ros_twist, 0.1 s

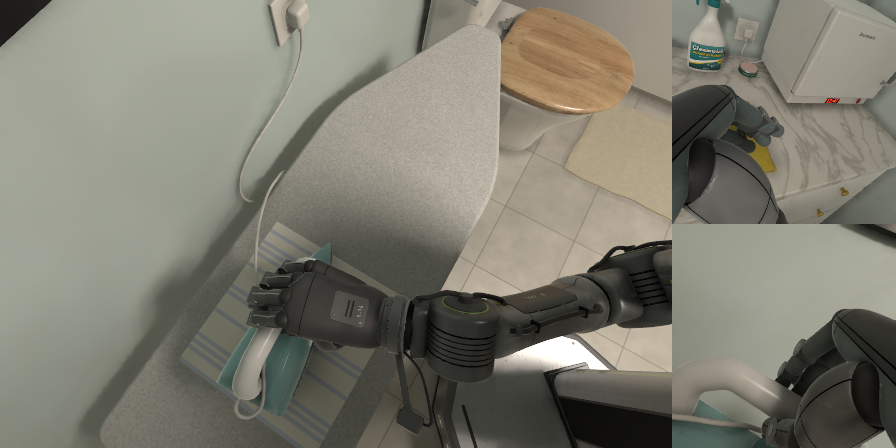R 611 -364 1042, 62 -18 -76, 64 -44 63, 20, tips 18 37 148, 25 77 149, 5 74 149, -15 72 144, -33 74 130. L 677 348 1101, 45 -68 -58, -80 -59 8, 114, tips 18 13 147, 25 -124 148, 5 -124 149, -15 -125 145, -33 -123 122. Camera 515 -291 1577, -3 -34 -94, -97 22 -4

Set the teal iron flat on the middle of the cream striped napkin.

right_twist: {linear: {x: 0.017, y: 0.021, z: -0.083}, angular: {x: 0.00, y: 0.00, z: 0.00}}
right_gripper: {position: 0.005}
right_thumb: {thumb_x: 0.000, thumb_y: 0.000, thumb_z: 0.000}
right_index: {index_x: 0.000, index_y: 0.000, index_z: 0.000}
right_middle: {middle_x: 0.000, middle_y: 0.000, middle_z: 0.000}
right_ring: {ring_x: 0.000, ring_y: 0.000, ring_z: 0.000}
right_little: {little_x: 0.000, little_y: 0.000, little_z: 0.000}
left_twist: {linear: {x: 0.001, y: 0.005, z: -0.002}, angular: {x: 0.00, y: 0.00, z: 0.00}}
left_gripper: {position: 0.114}
left_thumb: {thumb_x: 0.000, thumb_y: 0.000, thumb_z: 0.000}
left_index: {index_x: 0.000, index_y: 0.000, index_z: 0.000}
left_middle: {middle_x: 0.000, middle_y: 0.000, middle_z: 0.000}
left_ring: {ring_x: 0.000, ring_y: 0.000, ring_z: 0.000}
left_little: {little_x: 0.000, little_y: 0.000, little_z: 0.000}
